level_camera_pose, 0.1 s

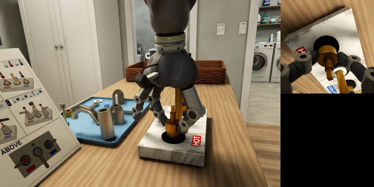R 69 198 432, 6 99 16, -69 -8 72, 31, tips 0 -28 175, 30 97 175, 0 27 179, -30 95 176. Base. Camera 1117, -1 28 96, 100 5 0
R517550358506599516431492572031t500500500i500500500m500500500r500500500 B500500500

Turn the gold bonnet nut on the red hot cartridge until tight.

R517550358505598517431491572017t500505499i500499500m500493499
